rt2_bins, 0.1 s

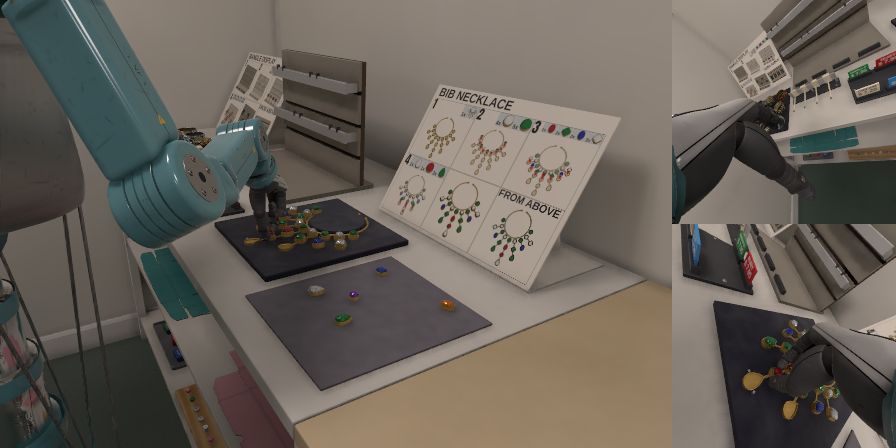R 418 -245 26, 0 0 -100, 98 18 0, 6, tips 15 32 124, 16 62 126, 7 44 66. L 372 283 238, 0 0 -100, -100 0 0, 96, tips 15 12 123, 21 -106 124, 4 -106 125. Base. Camera -297 -807 418, 80 47 -39, 51 -86 0

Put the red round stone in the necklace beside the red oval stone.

0 128 128 130 128 128 128 227 128 127 128 128 129 128 128 128 128 128 128 128 128 128 128 0 128 128 128 128 128 128 128 128 128 128 128 128
